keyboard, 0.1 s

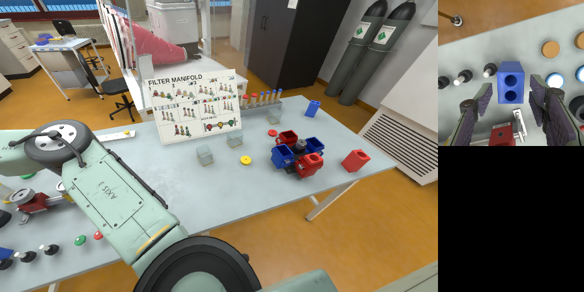R -627 445 74, 0 100 0, -100 0 -3, 53. Base. Head -17 46. Camera 548, 0 72 70, 100 0 0

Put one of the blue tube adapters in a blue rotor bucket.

> f1
